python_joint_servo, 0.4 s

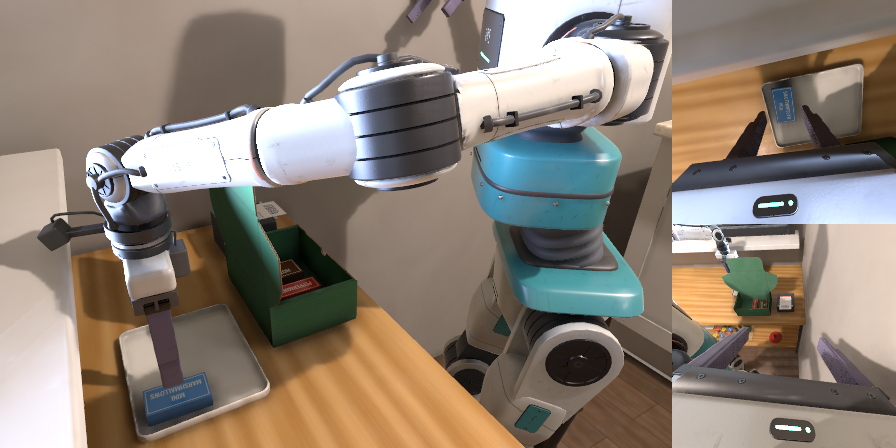R joints 72 147 -43 124 -20 78 144, 229 -365 462, 55 48 -68, 53 -83 -15, 128. L joints 90 48 -106 67 96 -75 53, 553 382 90, 0 0 -100, 55 -83 0, 66. Torso joints 389. Base. Camera 268 812 524, 13 -88 -46, -99 -15 0
right.servo_j([1.256, 2.562, -0.748, 2.160, -0.342, 1.368, 2.505])
right.gripper.move(0.128)
left.servo_j([1.564, 0.833, -1.856, 1.178, 1.681, -1.301, 0.918])
left.gripper.move(0.066)
torso.move(0.389)
base.move(0.000, 0.000, 0.000)

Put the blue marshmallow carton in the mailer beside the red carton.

left.servo_j([1.474, 0.802, -1.849, 1.123, 1.664, -1.228, 0.888])
